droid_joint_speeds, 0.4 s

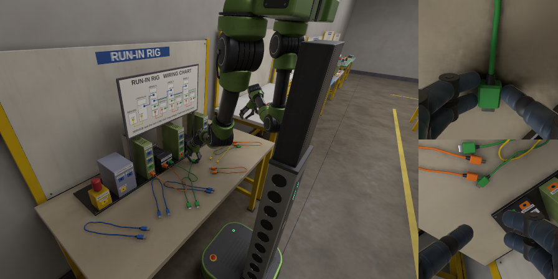R joints 42 -15 125 -20 -86 -100, 345 -450 247, 41 8 -91, 41 87 26, 28, tips 0 -23 146, 12 22 147, -12 22 147. L joints -39 12 56 -43 -50 -93, 481 -39 18, 4 -11 -99, 92 39 0, 20, tips 0 21 145, 12 -16 146, -12 -17 146. Torso joints 821. Base. Camera -255 831 843, 50 -71 -50, -80 -60 5

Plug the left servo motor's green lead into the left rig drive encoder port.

[0.01, -0.01, 0.01, 0.00, 0.00, 0.00, 0.78, 0.000, 0.000, 0.000, 0.000, 0.000, 0.000, 0.000, 0.000, 0.000, -0.02, -0.16, 0.39, 0.11, -0.18, -0.17, 1.00, 0.000, -0.040, -0.017, 0.000, 0.022, -0.010, 0.000, 0.030, -0.011, 0.000, 0.000, 0.000, 0.000]
